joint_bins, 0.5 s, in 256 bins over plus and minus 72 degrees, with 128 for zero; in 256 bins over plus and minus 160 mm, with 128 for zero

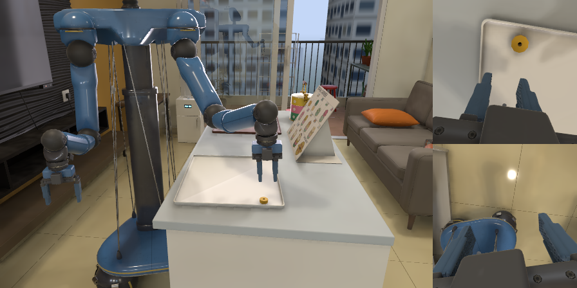R joints 9 4 111 0 -112 -9, 452 -272 787, 5 0 -100, 0 -100 0, 94. L joints 20 44 68 -3 -109 -39, 636 430 895, 2 7 -100, -30 -95 -7, 38. Torso joints 607. Base. Camera 1562 92 1361, -93 17 -34, 18 98 -1

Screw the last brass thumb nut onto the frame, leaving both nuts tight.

128 128 128 128 128 128 255 124 139 104 133 137 136 103 128 128 128 128
